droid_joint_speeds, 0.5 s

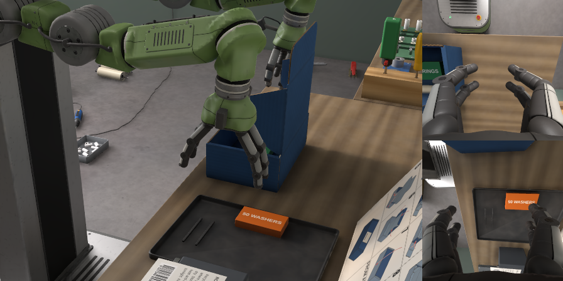R joints 2 -10 80 33 53 -139 51, 510 -211 866, -8 0 -100, 100 0 -8, 126, tips 18 -73 146, 18 72 147, -18 73 147, -18 -73 147. L joints 7 -10 82 30 58 -147 -39, 482 255 866, -18 0 -98, 1 100 0, 53, tips 19 35 147, 18 -34 147, -18 -34 147, -18 34 147. Torso joints 681. Base. Camera 835 -1090 1409, -33 82 -46, 93 38 1

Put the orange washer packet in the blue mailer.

[-0.01, 0.59, -0.56, -0.15, -0.27, 0.42, -0.20, 0.00, 0.000, 0.000, 0.000, 0.000, 0.000, 0.000, 0.000, 0.000, 0.000, 0.000, 0.000, 0.000, 0.00, -0.02, 0.02, 0.01, 0.00, 0.00, 0.00, 0.58, 0.000, 0.000, 0.000, 0.000, 0.000, 0.000, 0.000, 0.000, 0.000, 0.000, 0.000, 0.000, 0.000, 0.000, 0.000, 0.000]
